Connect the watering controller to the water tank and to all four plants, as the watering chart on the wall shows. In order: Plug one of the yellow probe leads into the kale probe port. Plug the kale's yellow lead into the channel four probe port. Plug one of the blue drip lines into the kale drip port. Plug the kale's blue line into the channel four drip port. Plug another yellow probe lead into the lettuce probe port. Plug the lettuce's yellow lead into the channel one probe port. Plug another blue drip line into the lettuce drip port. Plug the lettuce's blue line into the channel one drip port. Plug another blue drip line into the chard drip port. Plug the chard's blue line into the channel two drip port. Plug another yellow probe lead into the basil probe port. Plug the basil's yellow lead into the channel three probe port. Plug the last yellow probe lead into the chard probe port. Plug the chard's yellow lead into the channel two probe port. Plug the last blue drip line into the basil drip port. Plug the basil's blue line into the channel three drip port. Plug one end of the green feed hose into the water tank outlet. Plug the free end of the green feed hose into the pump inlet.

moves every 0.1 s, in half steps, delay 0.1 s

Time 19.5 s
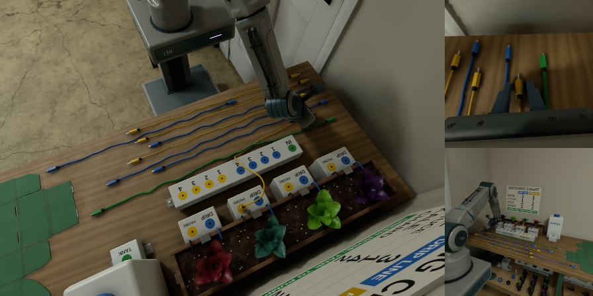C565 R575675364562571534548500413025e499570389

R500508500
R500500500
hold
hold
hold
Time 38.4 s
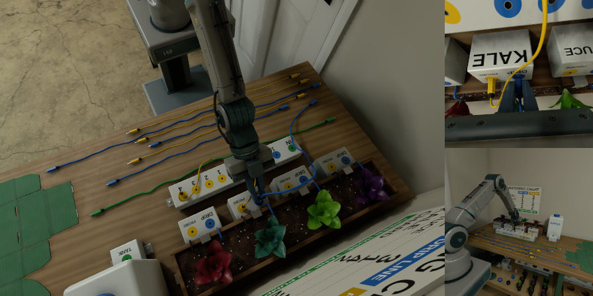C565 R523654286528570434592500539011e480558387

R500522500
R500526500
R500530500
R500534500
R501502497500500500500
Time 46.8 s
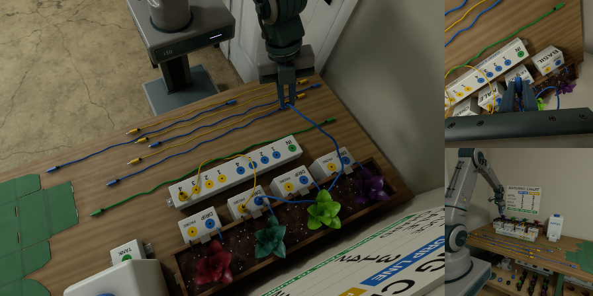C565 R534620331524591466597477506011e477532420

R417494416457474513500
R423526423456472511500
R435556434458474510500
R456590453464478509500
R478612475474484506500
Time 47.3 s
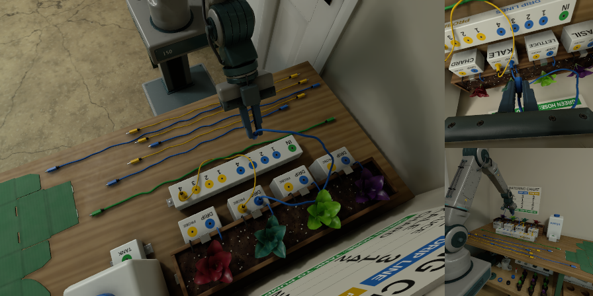C565 R515625312526576440594495535011e470534412

R491626491486492503500
R497624499
R501598502
R501566502
R498532501
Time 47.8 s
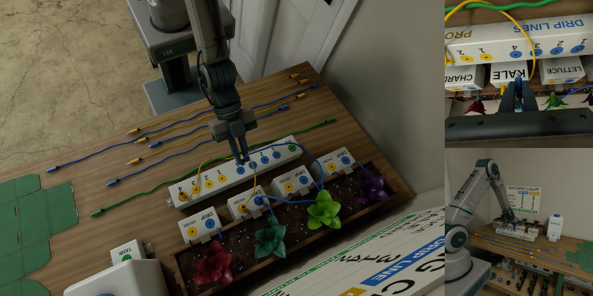C565 R513653310528571435592500540011e476545399

hold
hold
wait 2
R500504500
R500508500
R497512499
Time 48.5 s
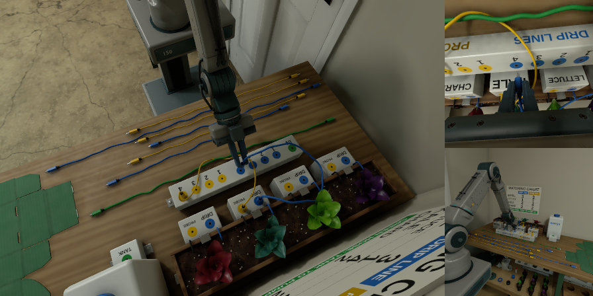C565 R513657310528571435592500540011e477546398

R497512499
R497512499
R500512500
R500512500
R500512500
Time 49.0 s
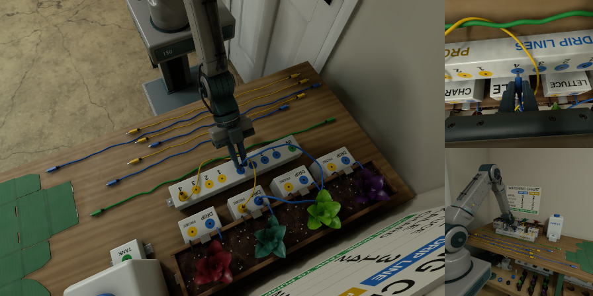C565 R513660310528571435592500540011e477548396

R500512500
R498512501
R499516503
R499518503
R499520503
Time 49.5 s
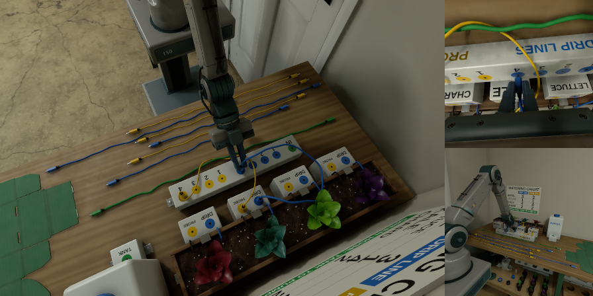C565 R513661310528570434592500540011e478549395

R499524503
R498528501
R499528503
R500502500503500501500
hold
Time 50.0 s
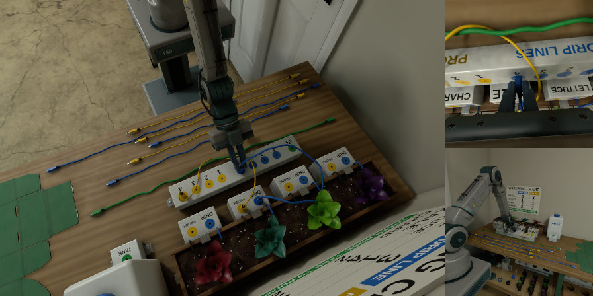C565 R513663310529569433592500540011e478550394

hold
hold
hold
hold
R499502503501500502514
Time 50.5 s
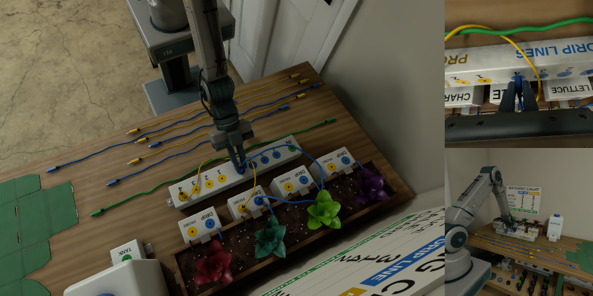C565 R513663310528570434592500540011e478550394

hold
hold
R500498500502500499500
R498494505502500499503
R491478518
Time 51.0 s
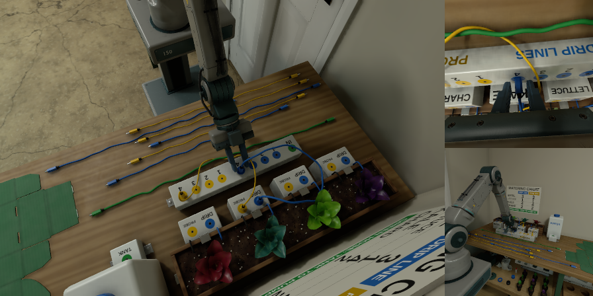C565 R513663310528571435592500540028e478549395

R486454534
R480420544
R479396547
R483384538504502498500
R491382527512508496500
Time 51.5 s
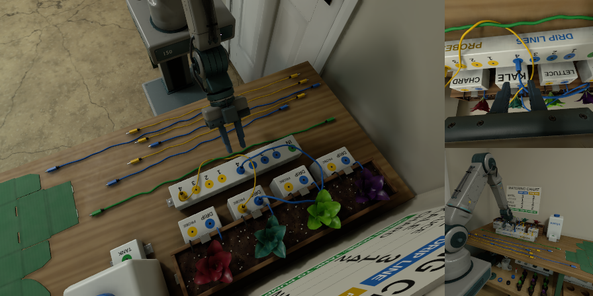C565 R508642320528571435592499539028e470534411

R495388516525518492500
R502394517534526487500
R514402527539528485500
R532416542541528484500
R549448561541530484500
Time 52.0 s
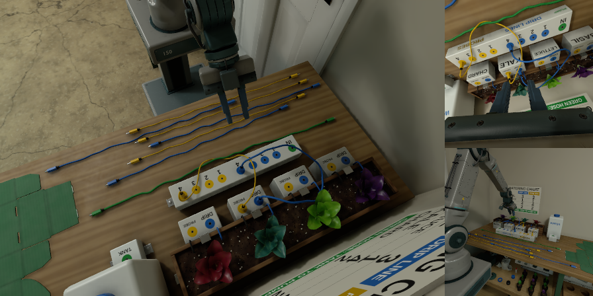C565 R510616327525584452597481517028e464527426

R559480571542530485500
R566508577542530485500
R565524575539530485500
R565536575539530485500
R565540575541528484500
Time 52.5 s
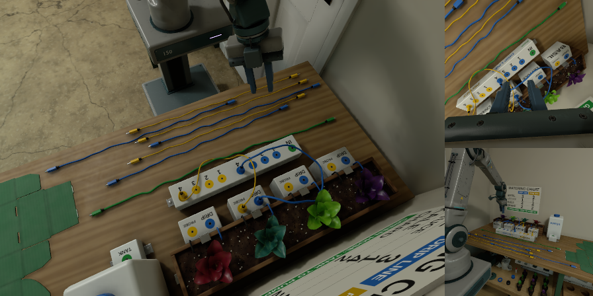C565 R526617346527593477593468481028e468527428

R564540573541528484500
R563538571541530484500
R561540572539530485500
R560544570539528485500
R558550565539528485500
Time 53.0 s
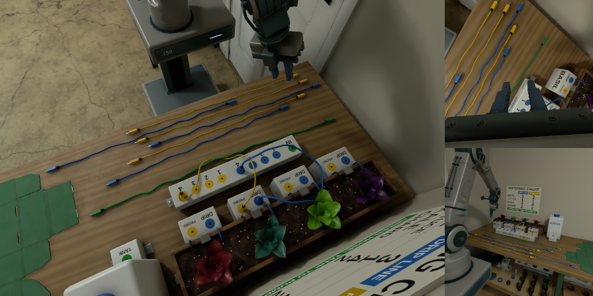C565 R542628365537593502579469446028e474530423

R554558558541528484500
R550570551541530484500
R544578543539530485500
R536586536539530485500
R529592526539530485500
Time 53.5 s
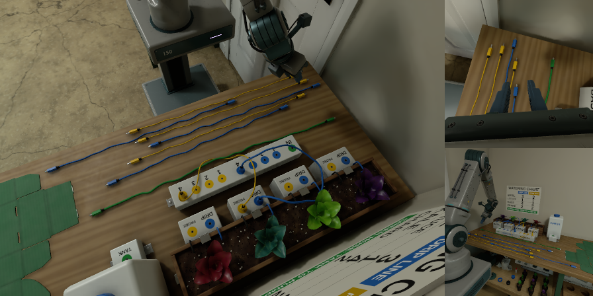C565 R555646377553582521557484419028e479538409

R521598514539530485500e496572399
R517592507535526485500
R511576504521516489500
R505552502
R503526501500500500500
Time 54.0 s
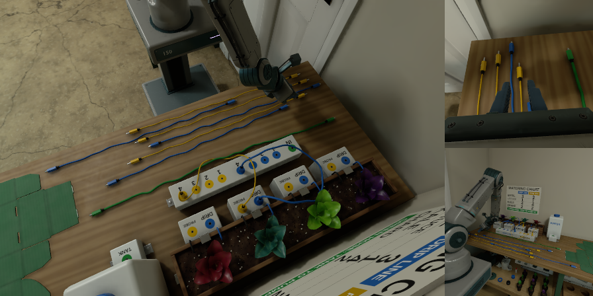C565 R559667380565570529541500409028e478554389

R500508500
hold
hold
R511502504500500500495
R524506508500498500500
R534510514
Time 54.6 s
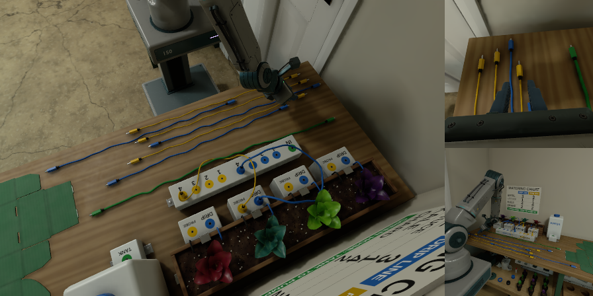C565 R561668380564571529541500409023e480556389

R537512515500496500500
R537516515
R532522511500498500500
R520526508
R508522503
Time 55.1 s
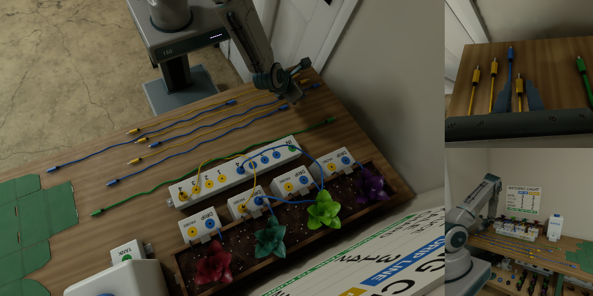C565 R569672383563571531544500410023e486561387

R501518502
R500514500500500500496
R498512501
R498510501
hold
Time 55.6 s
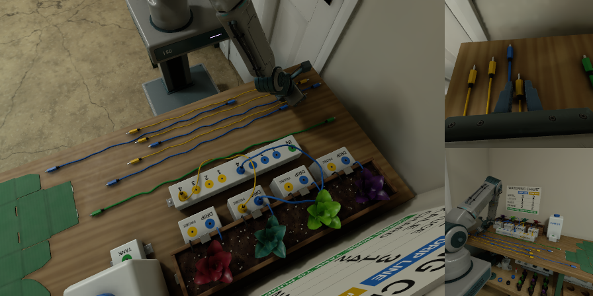C565 R570675384564570532544501410020e486563386

R498510501498500501481
hold
hold
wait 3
R498490492
R497464486495498503500
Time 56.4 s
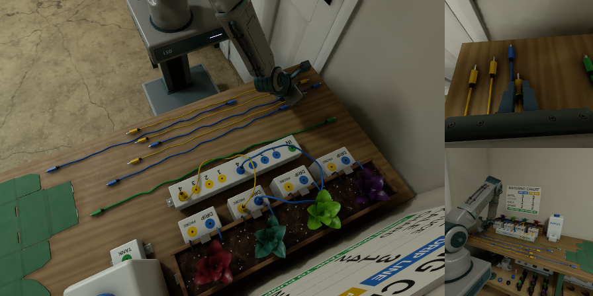C565 R570674384564570532544501410011e486562387

R495430482482488505500
R492406479467476510500
R493394477460470514500
R494394474458468515500
R490398467456468515500
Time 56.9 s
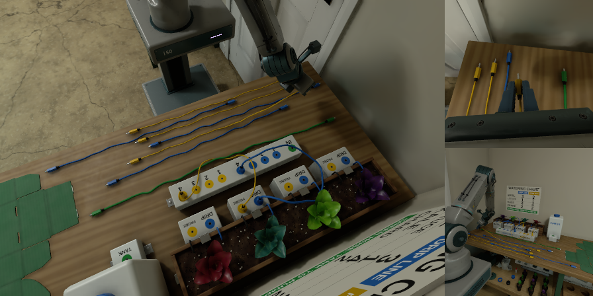C565 R568654379554581524558485420011e487544406

R488402459456468515500
R484410447456468515500
R480422434456468515500
R477436420456468515500
R475446412456468515500
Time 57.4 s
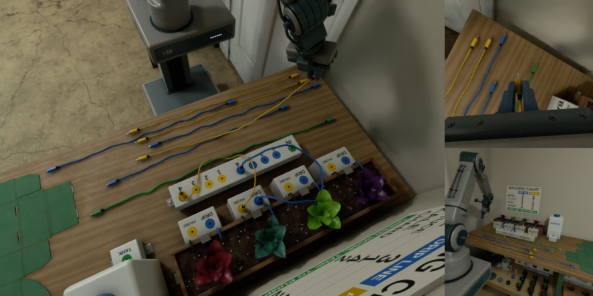C565 R564632366538592503581468450011e487536418

R472462404456468515500
R472472400456468515500
R470478396458470515500
R472478396458470515500
R470478396455468514500
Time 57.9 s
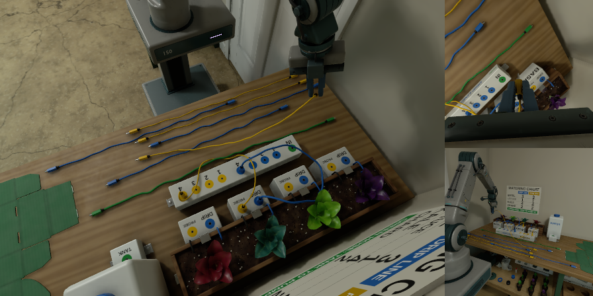C565 R557623340528593477594468488011e487537416

R470478396455468514500
R470480396455468514500
R472480396455468514500
R472492396455470514500
R471512398458470515500
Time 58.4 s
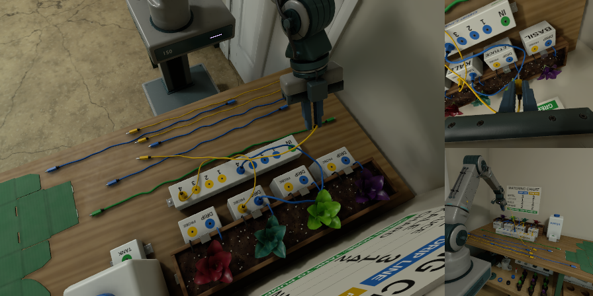C565 R549618314528582450595483526010e486541410

R475548412463474512500
R480582429471480508500
R488612459482488505500
R495622482
R498604496
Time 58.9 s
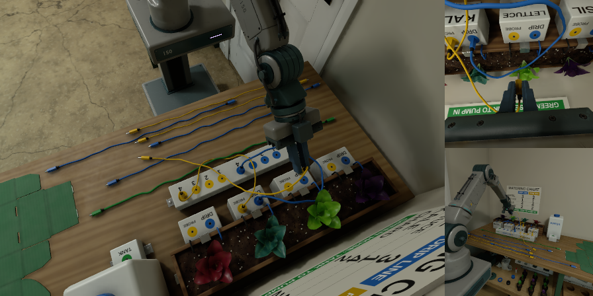C565 R544635296531571437590500545010e489551398

R500572500
R499534503
hold
hold
R500500500
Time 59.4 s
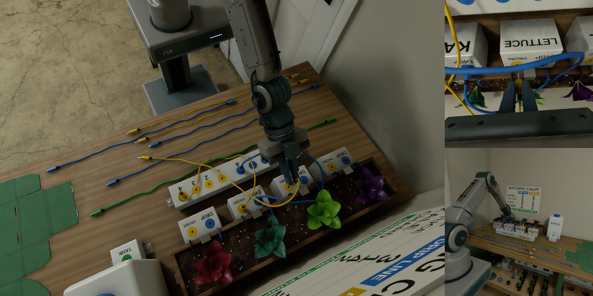C565 R544648295532570436590500544010e492556396

hold
hold
R500502500
R498506501
R498510501
R499512503
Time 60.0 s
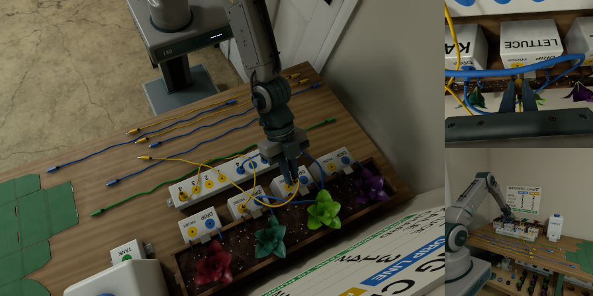C565 R544649295531571436590500544010e493556395

R499512503
R499512503
R498512501
R500512500
R500512500
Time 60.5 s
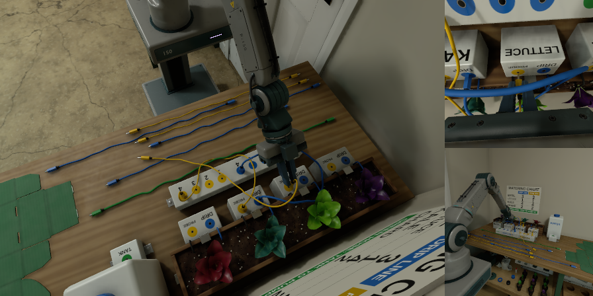C565 R543653296531571437590500544010e494557395

R500512500
R500512500
R500516500
R500518500
R500520500
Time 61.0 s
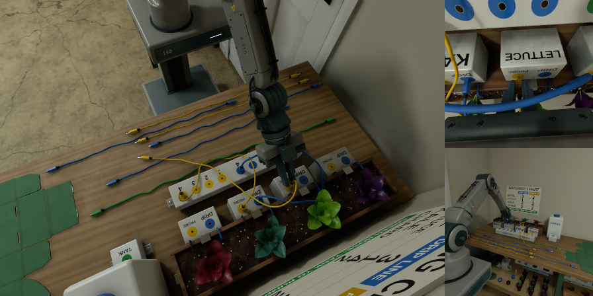C565 R543654296532570436590500544010e494559394

R500500500
hold
hold
hold
hold
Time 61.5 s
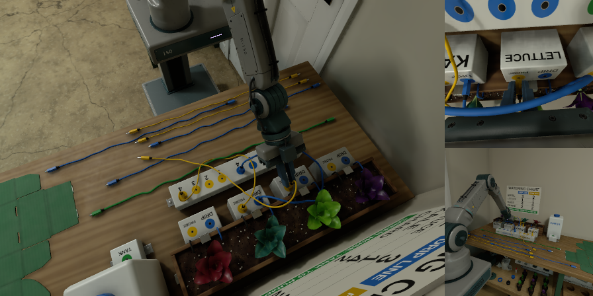C565 R543655296531571437590500544010e494559394

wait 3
R500500500
R500504500
R500510500
R500514500
R500520500
R500524500
R500528500
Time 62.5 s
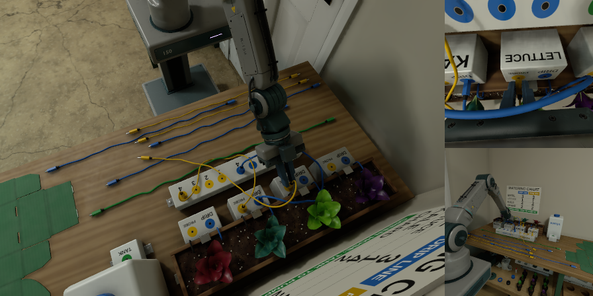C565 R543655296532569435590500544010e495559394

R500532500
R501502497500500500500
R500502500503500501500
hold
hold
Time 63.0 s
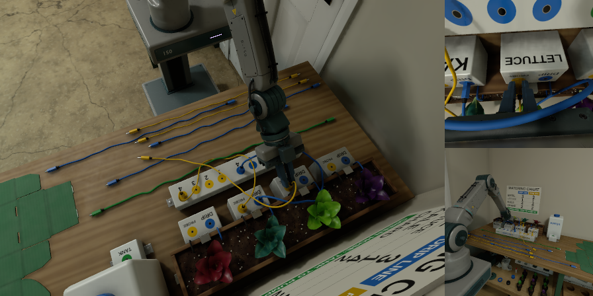C565 R544656296532570436590500544010e495559394

hold
hold
R500502500501500502516
R500502500503500501500
R500500500503500501500
R494486510
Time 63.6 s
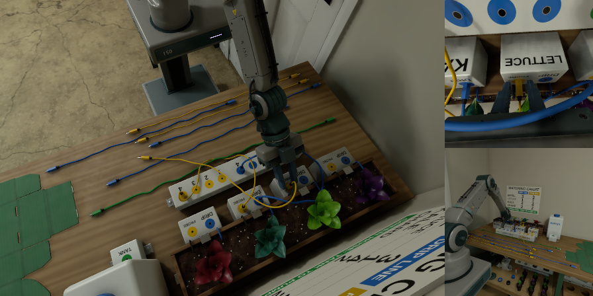C565 R544656296532571437590500544026e495560393

R487468527
R481436541
R475406548500500500503
R477384543502498504500
R481374532506496508500
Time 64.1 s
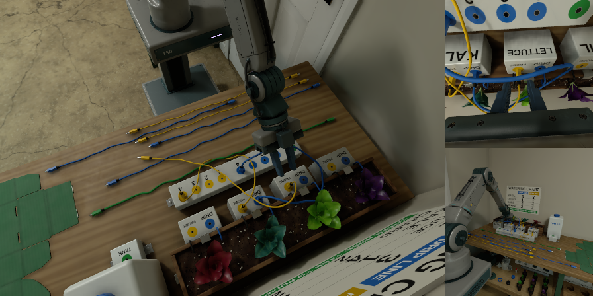C565 R539642304532571437590500545029e488545405

R477376521514490518500
R465380515520482530500
R437408516524478539500
R403448520528476542500
R381490522530474541500
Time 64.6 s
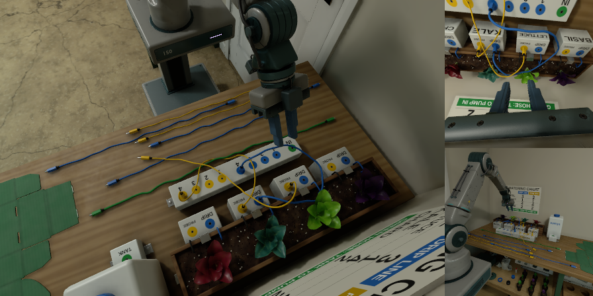C565 R529614310521585451581513557029e473536410

R373520520530474541500
R375536519528476542500
R376544520528476542500
R376544520528476542500
R375546519529476544500
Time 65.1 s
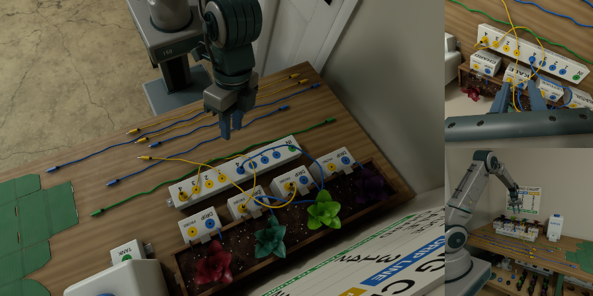C565 R498620316496597476560521577029e466537406

R377546518529476544500
R379548519528476542500
R384558519526476543500
R394570516526476543500
R408586513528476542500
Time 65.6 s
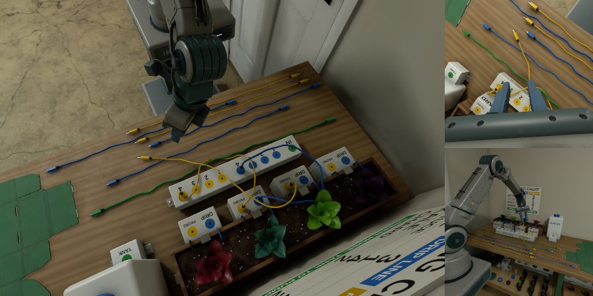C565 R467633321463593495534518592029e465542398

R424600509528476542500
R444612508526476543500
R462618504526474543500
R476606501521480532500
R487580500511490517500
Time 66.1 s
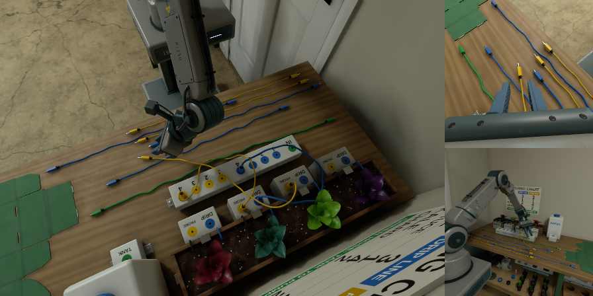C565 R451659323433574505509502600029e474561383

R494544501
R498518501
R500504500
hold
hold
R491502500
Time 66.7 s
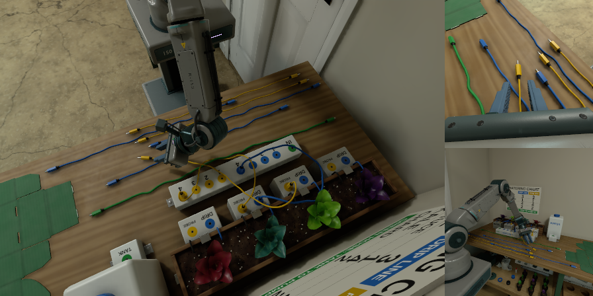C565 R450668323429571505507500600029e476565380

R480504501
R467506501500498500500
R461508502
R459514503
R461520502500498500500
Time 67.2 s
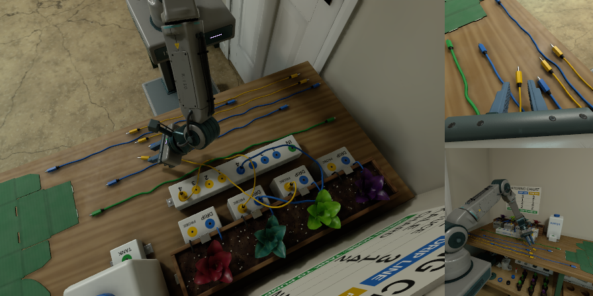C565 R443669323429571504506500600029e473565380

R471524501
R487524500
R496522502
R500518500
R500510500
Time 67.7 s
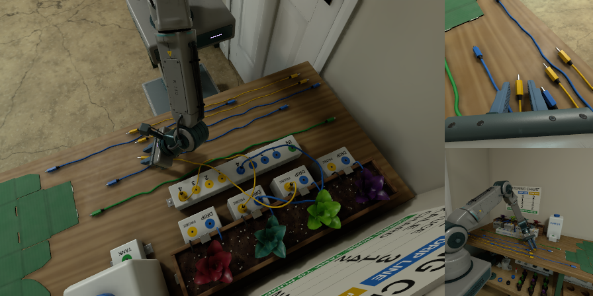C565 R438675324429571504505500600029e472568378

hold
hold
R500504500499500498471
hold
hold
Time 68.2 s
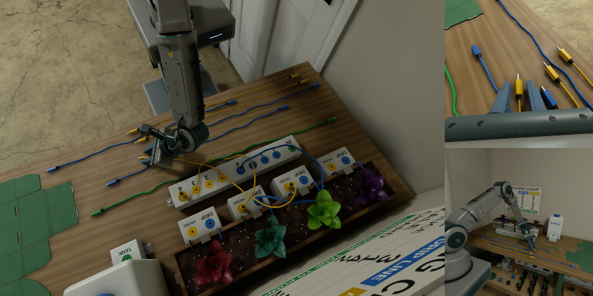C565 R438675324429571504505500600012e472567378

R499504498500500500500
hold
hold
R504484496
R511460495498500496500
R517430494490510485500
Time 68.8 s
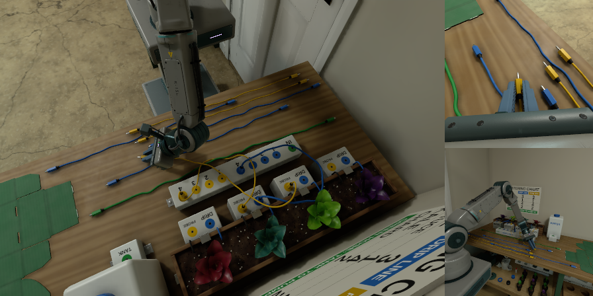C565 R439672323430571503505500600011e472565379

R522414495479520472500
R524406494475524463500
R524406494473526460500
R527406491473526460500
R531410491473526460500
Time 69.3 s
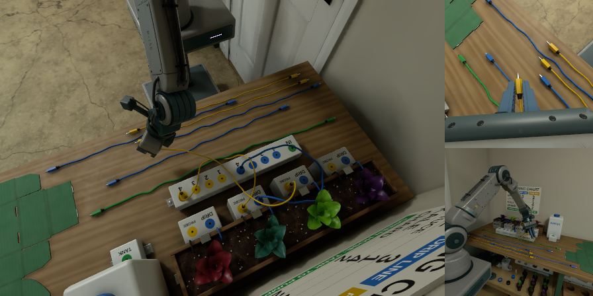C565 R445649322454589498528517595011e461546393

R541414488473526460500
R549420486473526460500
R560428481473526460500
R570436478473526460500
R577444474471526461500
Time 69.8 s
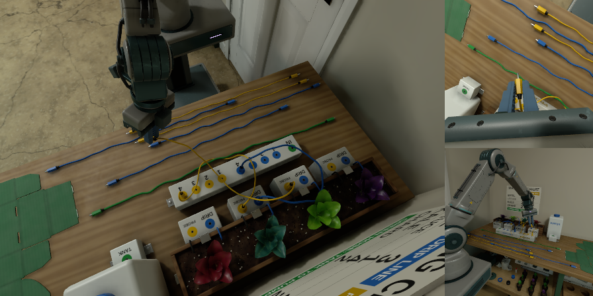C565 R459629318485597481556524579011e455535406

R583454474471526461500
R587462474473526460500
R591468472473526460500
R592478469471526461500
R595488470471524461500
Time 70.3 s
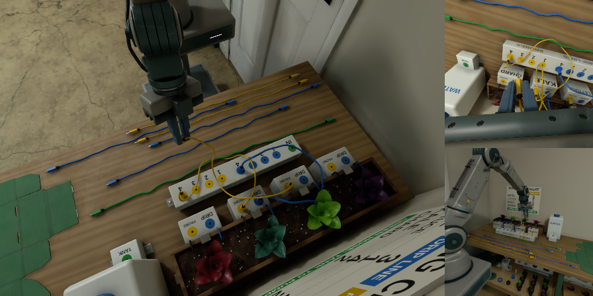C565 R482620310510590458580518557011e456532412

R587514472471524461500
R575544475473524460500
R554578482476522465500
R532602488480518474500
R513622495488510486500
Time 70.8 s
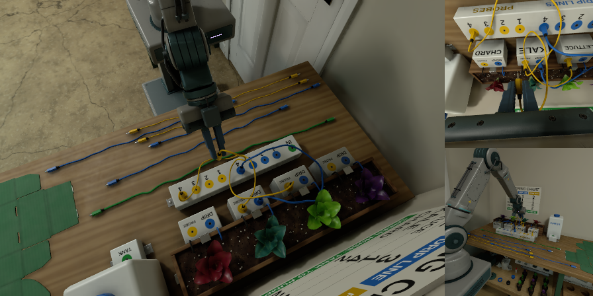C565 R498633304525572436593501538011e460536406

R503628501
R498606501
R499570503
R499534503
hold
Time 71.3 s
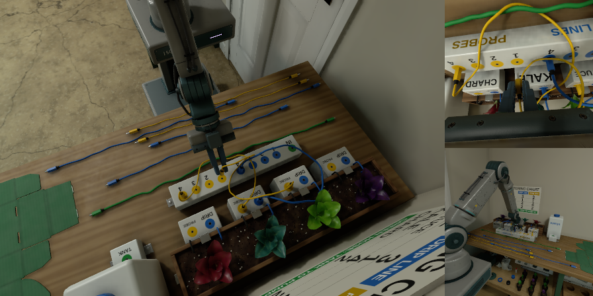C565 R499655304526571434593500536011e462546393

R500502500
hold
hold
R500504500
R499508498
R501512497
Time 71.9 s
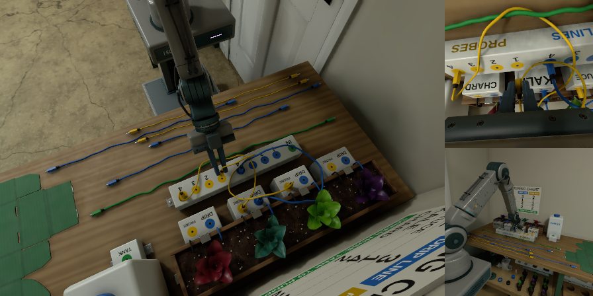C565 R499656304526571434593500536011e462546393

R501512497
R502512499
R500512500
R500512500
R500512500
